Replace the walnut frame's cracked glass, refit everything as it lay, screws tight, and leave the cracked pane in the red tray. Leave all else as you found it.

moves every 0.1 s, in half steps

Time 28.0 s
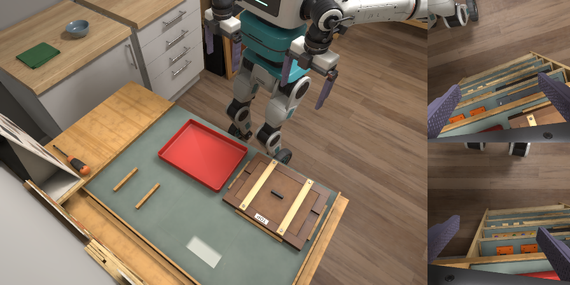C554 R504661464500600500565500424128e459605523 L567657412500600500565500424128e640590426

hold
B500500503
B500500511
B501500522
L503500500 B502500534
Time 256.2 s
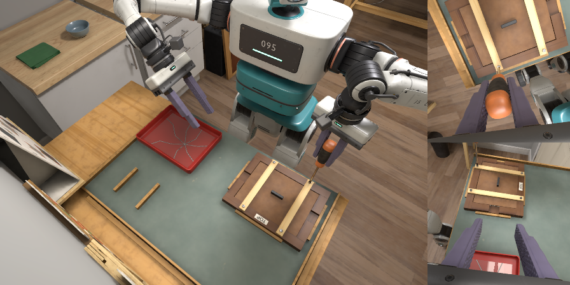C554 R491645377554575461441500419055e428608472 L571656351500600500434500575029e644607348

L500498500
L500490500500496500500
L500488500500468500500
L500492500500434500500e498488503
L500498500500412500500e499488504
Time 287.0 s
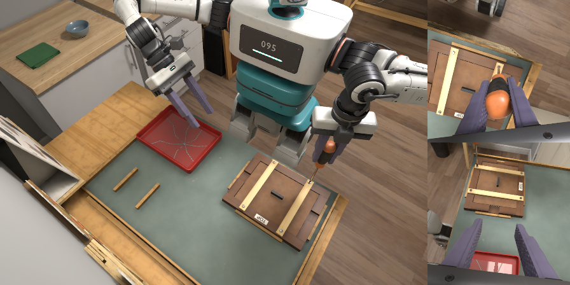C554 R491645377554575461441500419055e428608472 L570657351500600500599500484029e645601351

L501506498
R500502500 L501506498500508500500e503498502
L501506498500520500500e503498502
L501506498500538500500
L501506498500552500500
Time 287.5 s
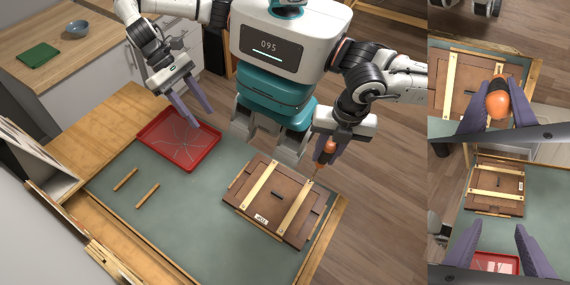C554 R491645377554574461441500419055e428608473 L571657351500600500595500469029e645601351

L501506498500544500500
L500506500500532500500
L500506500500520500500
hold
hold
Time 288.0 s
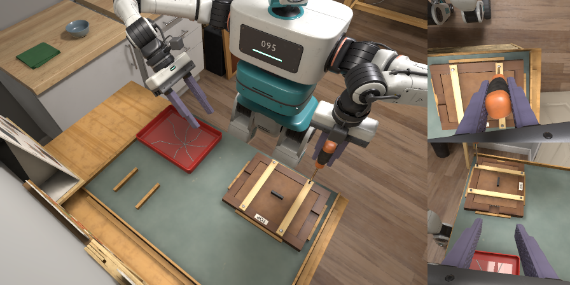C554 R491645377554575461441500419055e428608473 L571657351500600501586500449029e645602351

L500506500500494500500
L500504500500486500500
L500498500500490500500
L500490500500496500500
L496472502500494500500
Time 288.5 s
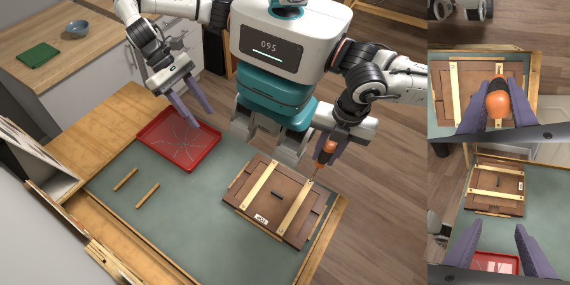C554 R491645377554575461441500419055e428608473 L571656351500600501589500455029e645602351

L490462507500488500500e489470505
L472470519500466500500
L453484535500440500500
L436492545500420500500
L429494552500408500500e430432502
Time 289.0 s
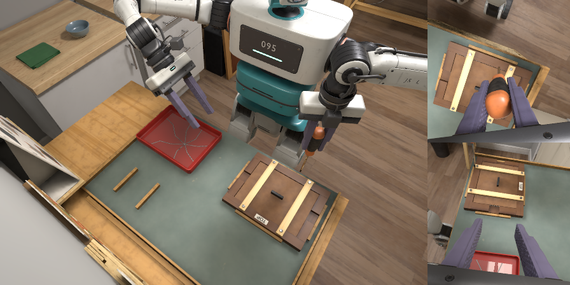C554 R491645377554575461441500419055e428608472 L561650358500600500600500497029e635590350

L430494551502410501500e431432510
L439494545500422503500
L455496532500442503500
L471498521502460501500
L485498511502478501500
